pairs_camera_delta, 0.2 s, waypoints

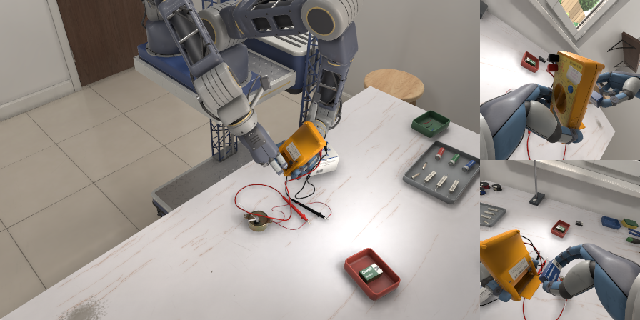R 76 -7 936, 31 32 89, 47 77 -44, 39, tips 13 16 104, 20 68 105, 5 68 105, -9 36 47. L 116 -3 1013, -88 32 -36, -46 -77 44, 67, tips 13 -1 104, 17 -83 106, 3 -78 105, -11 -78 102. Camera 791, -1 -76 -66

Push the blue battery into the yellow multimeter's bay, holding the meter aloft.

R: position x=+0 y=+0 z=+0 grip=-14 thumb thumb_x=+3 thumb_y=+32 thumb_z=-11 index index_x=-1 index_y=-18 index_z=-3 middle middle_x=+0 middle_y=-18 middle_z=-5 ring ring_x=+0 ring_y=+0 ring_z=+0 | L: position x=-2 y=+13 z=-11 rotation rx=-1.4 ry=-2.8 rz=+0.2 grip=-15 thumb thumb_x=+2 thumb_y=-37 thumb_z=-6 index index_x=+0 index_y=+12 index_z=+2 middle middle_x=+0 middle_y=+11 middle_z=-1 ring ring_x=+0 ring_y=+6 ring_z=+0
